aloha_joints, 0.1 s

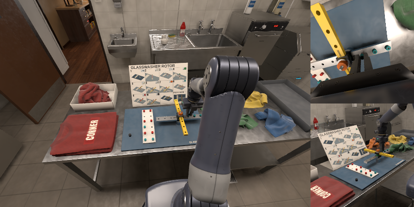R joints 14 39 85 0 56 -14, 514 -114 98, 0 0 -100, -1 -100 0, 12. Torso joints 527. Base. Head -6 45. Camera 22 145 706, 70 -7 -71, -10 -100 0
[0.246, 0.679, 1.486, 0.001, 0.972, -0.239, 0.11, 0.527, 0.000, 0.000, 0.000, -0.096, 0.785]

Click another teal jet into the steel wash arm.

[0.245, 0.691, 1.489, 0.000, 0.958, -0.245, 0.00, 0.527, 0.000, 0.000, 0.000, -0.097, 0.785]
